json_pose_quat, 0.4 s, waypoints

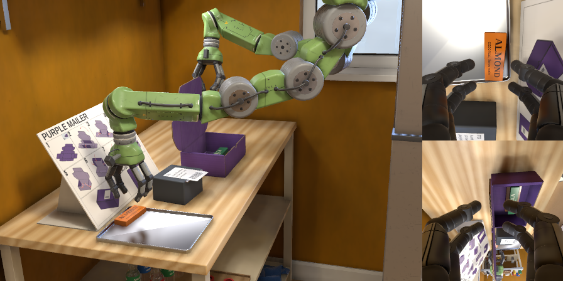R 608 -190 237, -1 34 -94, -100 1 2, 30, tips 18 -23 146, 18 23 146, -18 23 146, -18 -22 146. L 599 440 78, -2 -1 -100, 100 -8 -2, 50, tips 19 33 146, 18 -33 146, -18 -33 146, -18 33 146. Base. Camera -104 1612 656, 35 -89 -31, -93 -35 -4
{"right": {"position": [0.608, -0.190, 0.237], "rotation": [0.118, -0.691, 0.702, 0.128], "gripper": 0.030, "thumb": [0.018, -0.023, 0.146], "index": [0.018, 0.023, 0.146], "middle": [-0.018, 0.023, 0.146], "ring": [-0.018, -0.022, 0.146]}, "left": {"position": [0.599, 0.440, 0.078], "rotation": [0.003, -0.736, -0.677, 0.008], "gripper": 0.050, "thumb": [0.019, 0.033, 0.146], "index": [0.018, -0.033, 0.146], "middle": [-0.018, -0.033, 0.146], "ring": [-0.018, 0.033, 0.146]}, "base": [0.000, 0.000, 0.000]}

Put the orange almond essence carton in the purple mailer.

{"right": {"position": [0.607, -0.191, 0.238], "thumb": [0.018, -0.022, 0.147], "index": [0.018, 0.024, 0.147], "middle": [-0.018, 0.022, 0.146], "ring": [-0.018, -0.022, 0.147]}, "left": {"position": [0.602, 0.449, 0.069], "rotation": [0.002, -0.738, -0.675, 0.000], "thumb": [0.019, 0.032, 0.146], "ring": [-0.018, 0.032, 0.146]}}
